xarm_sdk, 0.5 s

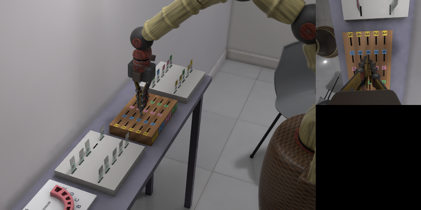R 667 178 102, 0 0 -100, 95 31 0, 0. Base. Camera -284 1226 1083, 52 -63 -57, -76 -65 3
arm.set_servo_cartesian([667.1, 177.7, 101.8, -180.0, 0.1, 107.8])
arm.set_gripper_position(0)
base.move(0.0, 0.0, 0.0)

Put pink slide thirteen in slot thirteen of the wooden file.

arm.set_servo_cartesian([667.1, 177.6, 101.0, -180.0, 0.1, 107.8])
arm.set_gripper_position(116)
